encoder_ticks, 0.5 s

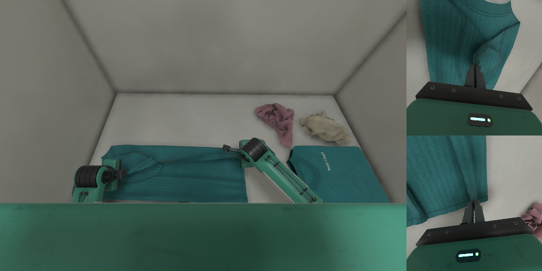R joints 6 26 -37 110 11 -82 -48, 483 -178 866, 35 0 -93, 93 -1 36, 4. L joints -23 12 8 125 15 -79 90, 387 342 896, 40 0 -91, 91 -1 40, 2. Torso joints 831. Base. Head 0 57. Camera 122 0 1608, 54 0 -84, 0 -100 0
2118,2346,1627,3295,2171,1115,1502,4,1788,2187,2144,3467,2217,1151,3068,2,831,0,0,2048,2049,2701

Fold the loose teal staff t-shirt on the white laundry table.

2092,2349,1616,3286,2120,1181,1521,4,1753,2171,2141,3417,2208,1245,3049,5,831,0,0,2048,2049,2701
